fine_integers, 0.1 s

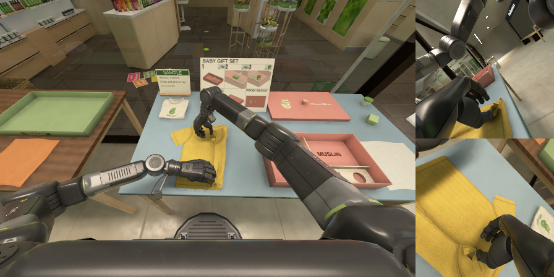R 527 2 50, 0 -40 -92, -8 91 -40, 25, tips 15 27 124, 21 67 125, 4 67 125, -13 67 121, -27 69 109. L 284 -4 49, -1 -59 -81, 3 81 -59, 21, tips 15 -29 125, 21 -65 125, 4 -65 125, -13 -65 122, -27 -67 109. Base. Head 0 52. Camera 74 1 616, 60 0 -80, 0 -100 0
52730,250,5011,1268,-30593,6404,2525,1494,2660,12416,2091,6687,12520,393,6683,12501,-1287,6722,12141,-2747,6923,10928,28410,-414,4866,463,29842,-9679,2106,1519,-2870,12476,2122,-6459,12545,421,-6494,12512,-1253,-6526,12165,-2736,-6743,10938,0,0,0,-16,9086

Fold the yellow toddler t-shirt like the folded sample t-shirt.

52379,595,6340,420,-30877,5494,2507,1502,2670,12417,2047,6648,12519,391,6676,12504,-1271,6700,12199,-2804,6925,11002,28573,1167,6166,-142,30348,-8266,2148,1515,-2863,12478,2134,-6491,12580,410,-6508,12501,-1265,-6509,12162,-2713,-6713,10939,9,16,1,-14,9085
